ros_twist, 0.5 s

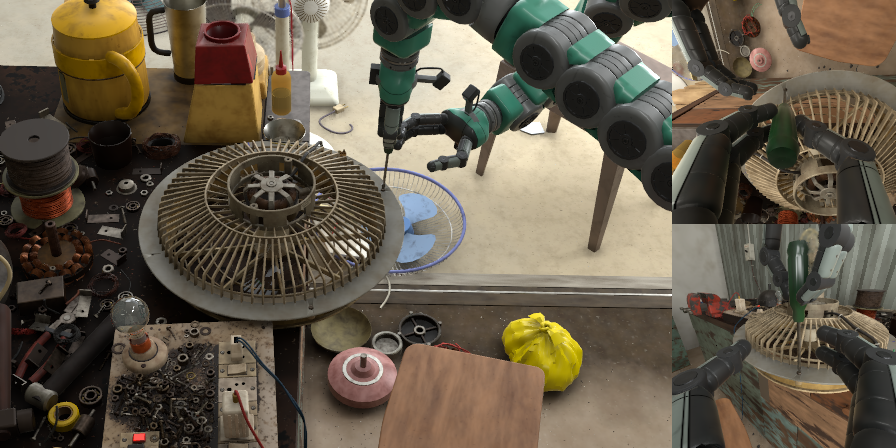R 738 -89 135, 50 87 1, 86 -50 4, 66, tips 0 -42 145, 12 40 146, -12 41 147. L 780 -53 187, 5 -4 -100, -27 96 -5, 12, tips 0 17 145, 12 -14 146, -12 -10 146. Camera 435 1195 1163, 24 -70 -67, -94 -35 3

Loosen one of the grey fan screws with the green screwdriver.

right_twist: {linear: {x: 0.000, y: 0.000, z: 0.000}, angular: {x: 0.00, y: 0.00, z: 0.00}}
right_gripper: {position: 0.066}
right_thumb: {thumb_x: 0.000, thumb_y: 0.000, thumb_z: 0.000}
right_index: {index_x: 0.000, index_y: 0.000, index_z: 0.000}
right_middle: {middle_x: 0.000, middle_y: 0.000, middle_z: 0.000}
left_twist: {linear: {x: -0.002, y: 0.000, z: 0.008}, angular: {x: 0.00, y: 0.00, z: 0.00}}
left_gripper: {position: 0.000}
left_thumb: {thumb_x: 0.000, thumb_y: -0.012, thumb_z: -0.008}
left_index: {index_x: 0.000, index_y: 0.008, index_z: -0.004}
left_middle: {middle_x: 0.000, middle_y: 0.009, middle_z: -0.006}
